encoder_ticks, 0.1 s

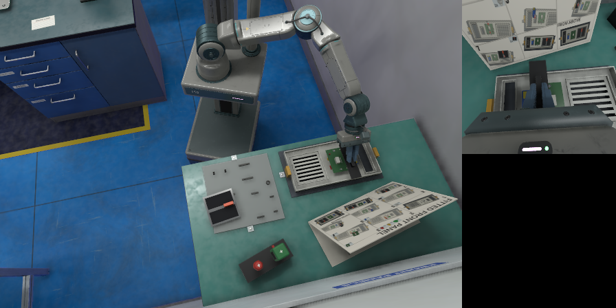R joints -105 73 -69 79 -122 -37 16, 391 629 106, 56 23 -79, 39 -92 1, 11. Torso joints 543. Base. Camera 878 271 1176, -36 -10 -93, -19 98 -3
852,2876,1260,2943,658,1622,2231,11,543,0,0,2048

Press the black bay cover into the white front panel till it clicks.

845,2930,1225,2830,632,1553,2346,0,543,0,0,2048
